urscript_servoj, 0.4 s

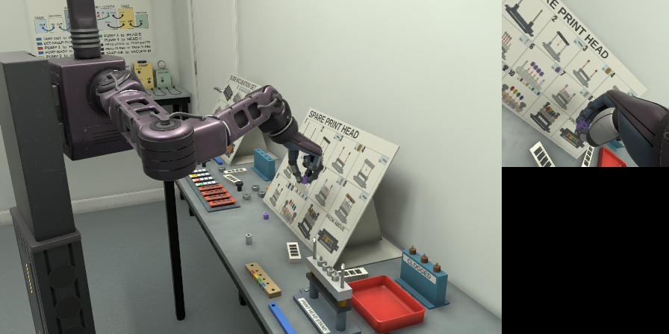R joints 117 105 -114 128 61 -69 44, 370 -407 183, 0 0 -100, 96 -29 0, 6, tips 13 30 104, 20 47 106, 5 49 105, -8 35 47, -18 35 43. Torso joints 719. Base. Camera -289 -1178 559, 53 78 -33, 82 -57 -3
servoj([2.0466, 1.8372, -1.9825, 2.2317, 1.0701, -1.2021, 0.7713])
rq_move(237)
set_thumb([0.013, 0.030, 0.104])
set_index([0.020, 0.047, 0.106])
set_middle([0.005, 0.049, 0.105])
set_ring([-0.008, 0.035, 0.047])
set_little([-0.018, 0.035, 0.043])
set_torso([0.719])
set_base([0.000, 0.000, 0.0000])

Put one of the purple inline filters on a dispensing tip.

servoj([2.0520, 2.0397, -1.8181, 1.9483, 1.3703, -1.1795, 0.0965])
rq_move(255)
set_thumb([0.014, 0.040, 0.101])
set_index([0.019, 0.042, 0.104])
set_middle([0.005, 0.045, 0.103])
set_ring([-0.008, 0.035, 0.048])
set_base([0.000, 0.000, -0.0004])
